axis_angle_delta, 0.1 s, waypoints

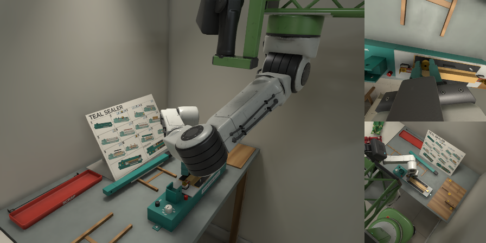R 614 67 88, 0 0 -100, 36 -93 0, 22. Base. Camera 208 762 617, 49 -79 -37, -84 -54 3

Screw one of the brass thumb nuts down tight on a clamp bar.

position: 0.0 0.0 0.0; rotation: 0.01 0.00 -1.00 49.4; gripper: 1.4
base: 0.0 0.0 0.0
